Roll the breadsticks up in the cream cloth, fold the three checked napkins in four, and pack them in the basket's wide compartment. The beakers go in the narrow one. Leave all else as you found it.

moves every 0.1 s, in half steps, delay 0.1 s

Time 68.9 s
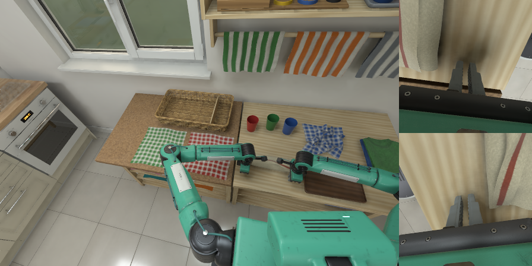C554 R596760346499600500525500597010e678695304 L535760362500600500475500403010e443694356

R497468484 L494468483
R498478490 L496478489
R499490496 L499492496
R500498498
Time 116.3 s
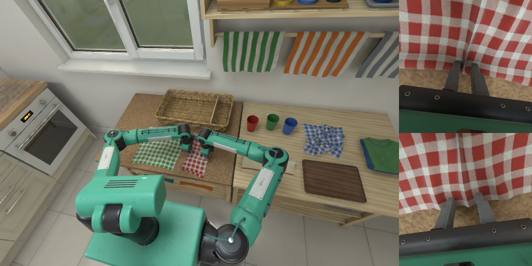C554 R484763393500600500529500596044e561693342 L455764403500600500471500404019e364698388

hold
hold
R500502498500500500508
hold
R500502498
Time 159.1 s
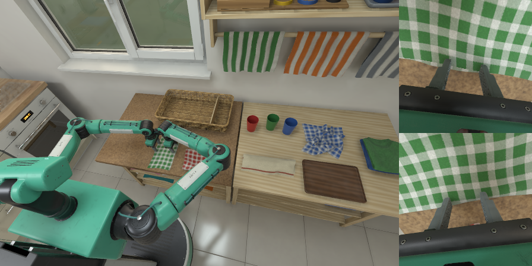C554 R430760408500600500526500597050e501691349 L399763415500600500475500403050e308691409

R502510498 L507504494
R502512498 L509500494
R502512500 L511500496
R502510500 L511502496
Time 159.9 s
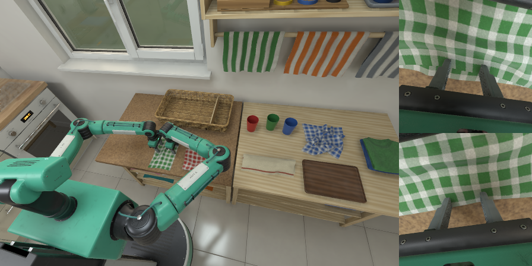C554 R431763408500600500526500597050e501693349 L403763413500600500475500403050e312692409

L490490502
L482494504
L478496505
L479498507
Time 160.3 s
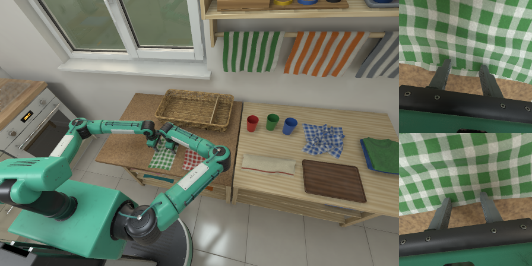C554 R431763408500600500526500597050e501693349 L400762414500600500475500403050e309691409

L479500507
L480498504
L486498501
hold
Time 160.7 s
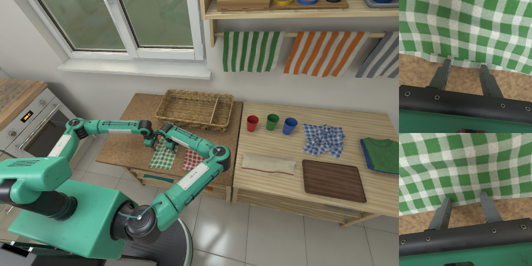C554 R431763408500600500526500597050e501693349 L396762415500600500475500403050e305691409

R502502498
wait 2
L500502502e506498501
L503506503e506498501
L502508502
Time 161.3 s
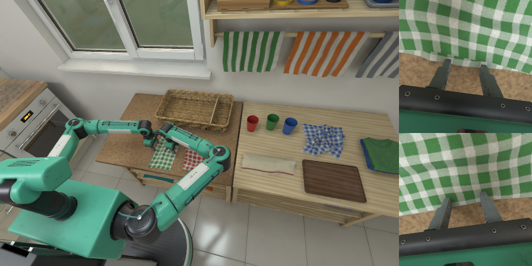C554 R431763408500600500526500597050e501693349 L396763416500600500475500403050e306691409

L500506500500502500500
L500504500
hold
hold
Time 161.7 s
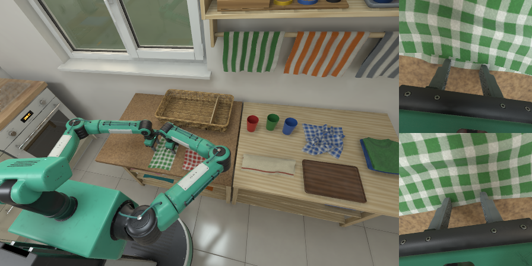C554 R431763408500600500526500597050e501693349 L397764416500600500474500403050e306691409

R500502500500500500495 L500502500500500500495
hold
hold
hold
R502502498500502500494 L500502498500500500494
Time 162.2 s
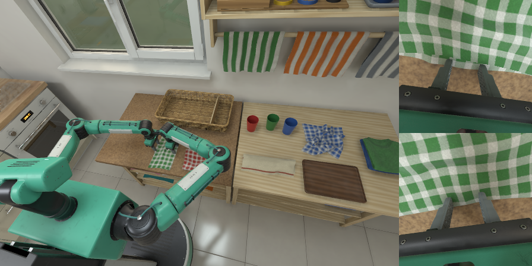C554 R431763408500600500526500597045e501693349 L397764416500600500474500403046e306691409

hold
hold
R500502498502500498494 L500502498500500500494
hold
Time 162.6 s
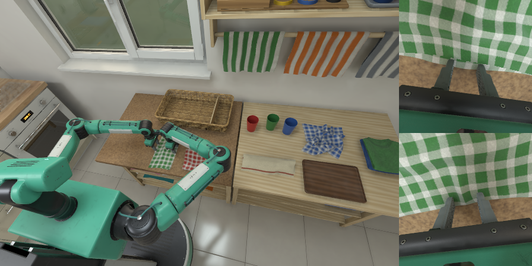C554 R431763408499600500527500596034e501693348 L397764416500600500474500404034e306691409

R500502500500500500500
R500502500500500500494 L500502498500500500493
hold
R500502498500500500494 L498502498500500500495
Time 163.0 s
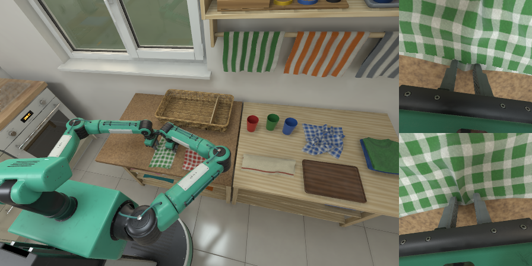C554 R431763408500600500526500596028e501693348 L397764416500600500474500404028e306691409

hold
hold
R500502500500500498494 L498502498500500500493
hold
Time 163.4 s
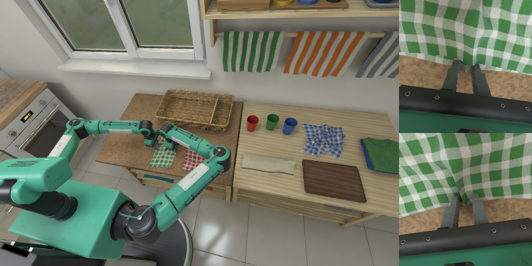C554 R431763408499600500526500596017e501693349 L397764416500600500473500404016e306691409

R500502498500500500500
R500502498500500500494 L500502498500498500494
hold
hold
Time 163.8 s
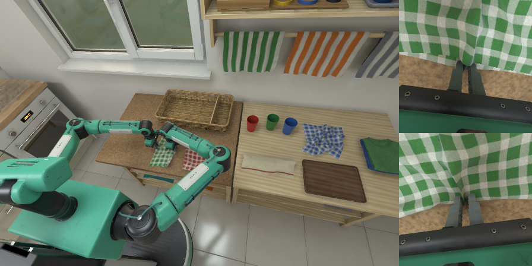C554 R431763408500600500526500597012e501693349 L397764416500600500474500403011e306691409

R500502498500500500496 L498502498500500500497
R500502498500500500496
R500502498500500500497 L498502498500500500497
hold
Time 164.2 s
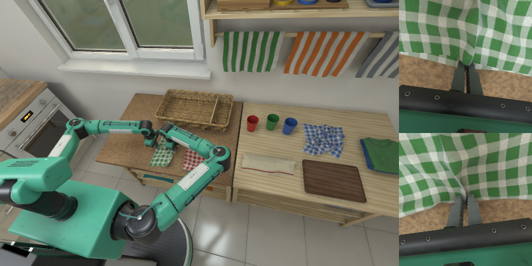C554 R431763408500600500526500597009e501693349 L397764416500600500474500403002e306691409

hold
hold
R500502498500500500497
R500502498500500500504 L498502498500500500504
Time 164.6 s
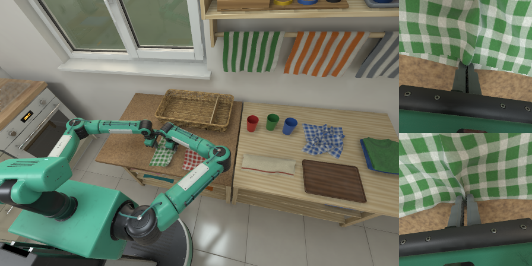C554 R431763408499600500526500597002e501693348 L397764416500600500474500403002e306691409

R502502498500500500504
hold
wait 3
R500500498 L498498498
R500496498500500498500 L498494498
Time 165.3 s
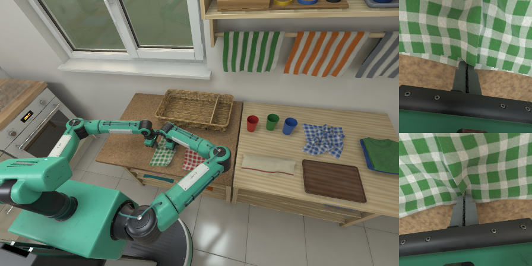C554 R431763408499600500526500597002e501693348 L397764416500600500474500404002e306691409

R502486500 L498486500
R502478500e499482504 L498476500
R500470500e499480504 L498468500500498500500
R500464502 L498464502
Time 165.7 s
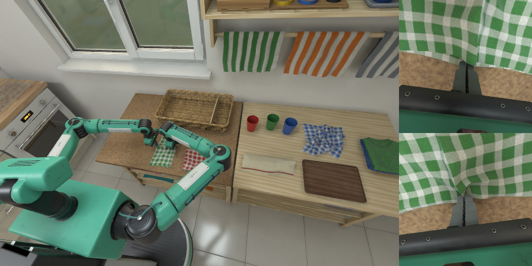C554 R431759408500600500526500597002e501690349 L397759417500600500474500403002e306689409

R501458504 L499460504
R501456506500498500500 L499458506
R502456510 L500456510
R503456514 L501456514
